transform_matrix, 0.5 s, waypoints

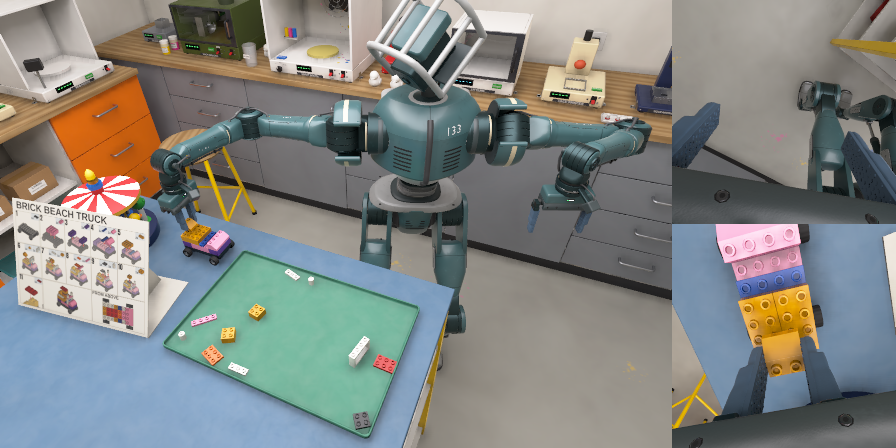R 197 -684 102, 1 1 -100, 94 -34 0, 30. L 249 328 148, 0 1 -100, 0 -100 -1, 110. Base. Camera 1116 -137 906, -75 -9 -66, -8 100 -5
right matrix: 0.340 0.940 0.008 0.197 0.940 -0.340 0.012 -0.684 0.014 0.003 -1.000 0.102; gripper: 0.030
left matrix: 1.000 0.000 0.004 0.249 0.000 -1.000 0.006 0.328 0.004 -0.006 -1.000 0.148; gripper: 0.110
base: 0.000 0.000 0.000

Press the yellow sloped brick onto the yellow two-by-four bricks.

right matrix: 0.342 0.940 0.007 0.198 0.940 -0.342 0.011 -0.685 0.013 0.003 -1.000 0.094; gripper: 0.019
left matrix: 1.000 0.000 0.004 0.249 0.000 -1.000 0.007 0.328 0.004 -0.007 -1.000 0.148
